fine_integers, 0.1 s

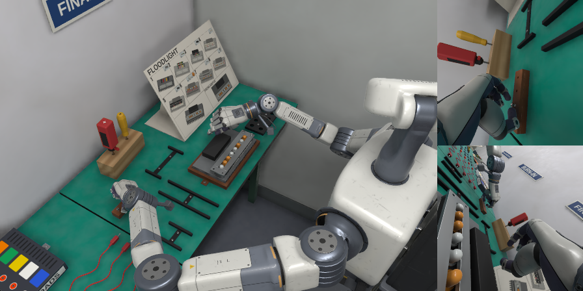R 649 -88 102, 56 39 -73, 12 84 53, 15, tips 15 26 124, 15 68 125, 6 44 74, -10 40 66, -21 39 59. L 709 309 26, 42 31 -85, -76 64 -14, 7, tips 18 -31 106, 18 -63 108, 7 -43 74, -10 -40 66, -21 -39 59. Base. Camera -15 653 1068, 45 -52 -72, -75 -66 0
64862,-8827,10173,3726,24844,6742,1459,1518,2627,12433,1539,6818,12509,619,4354,7385,-977,4037,6576,-2090,3949,5933,70860,30878,2570,-11401,23383,1297,669,1801,-3125,10646,1813,-6276,10827,662,-4310,7382,-984,-4040,6592,-2147,-3870,5941,0,0,0

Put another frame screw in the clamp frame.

64864,-8827,10168,3726,24845,6741,1440,1504,2638,12433,1523,6844,12502,578,4367,7349,-980,4038,6574,-2108,3962,5923,70850,30878,2579,-11406,23386,1293,0,1701,-3625,10646,1813,-5676,10827,661,-4377,7336,-986,-4043,6593,-2125,-3864,5943,0,-1,0
